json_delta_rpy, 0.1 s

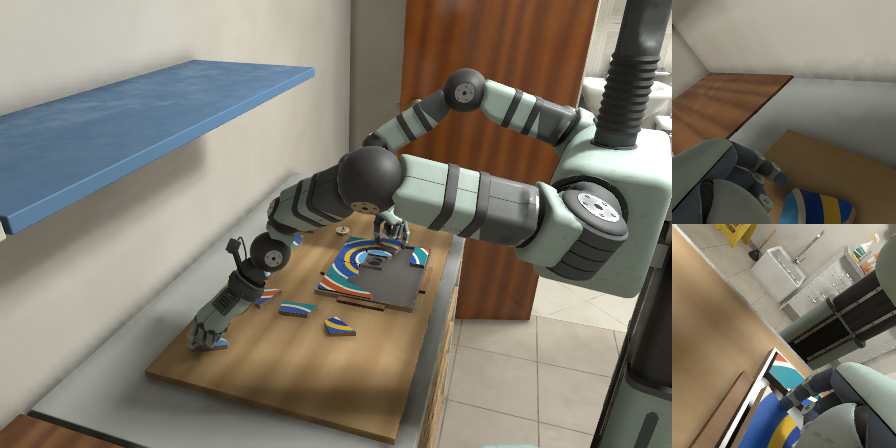R 465 -74 44, 0 1 -100, -100 -3 0, 34, tips 13 7 105, 13 71 105, 6 37 53, -8 36 47. L 618 395 35, 34 -6 -94, -17 -99 0, 37, tips 12 -5 105, 13 -73 105, 5 -37 62, -8 -34 55. Base. Camera 67 920 639, 43 -78 -46, -88 -48 0

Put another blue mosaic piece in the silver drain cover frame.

{"right": {"position": {"x": 0.6, "y": -0.2, "z": 0.2}, "grip": 0.24}, "left": {"position": {"x": 0.3, "y": 0.4, "z": -1.7}, "grip": 0.31, "thumb": {"thumb_x": 0.0, "thumb_y": -3.3, "thumb_z": 0.0}, "index": {"index_x": 0.0, "index_y": 3.4, "index_z": 0.0}}}
